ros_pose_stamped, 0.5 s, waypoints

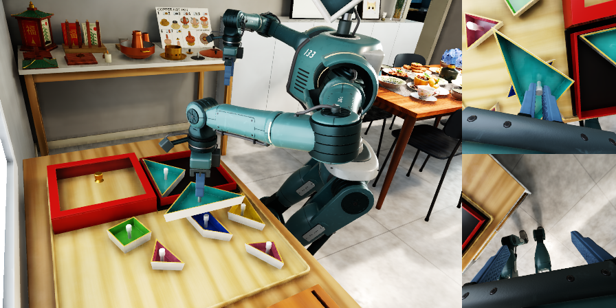R 373 -185 236, 0 0 -100, 0 -100 0, 110. L 371 385 110, 0 1 -100, 13 -99 -1, 12. Base. Camera 255 1090 617, 6 -87 -49, -99 -11 8
right_pose: {position: {x: 0.3733, y: -0.1846, z: 0.2355}, orientation: {x: 1.000, y: 0.000, z: 0.000, w: 0.000}}
right_gripper: {position: 0.1100}
left_pose: {position: {x: 0.3706, y: 0.3846, z: 0.1105}, orientation: {x: -0.998, y: -0.067, z: 0.001, w: 0.003}}
left_gripper: {position: 0.0121}
base: {forward: 0.0000, left: 0.0000, turn_left: 0.000}

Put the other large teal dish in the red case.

right_pose: {position: {x: 0.3732, y: -0.1847, z: 0.2356}, orientation: {x: 1.000, y: 0.000, z: 0.000, w: 0.000}}
left_pose: {position: {x: 0.4075, y: 0.2607, z: 0.1084}, orientation: {x: -0.998, y: -0.067, z: 0.000, w: 0.002}}
left_gripper: {position: 0.0000}
base: {forward: -0.0001, left: 0.0000, turn_left: 0.000}
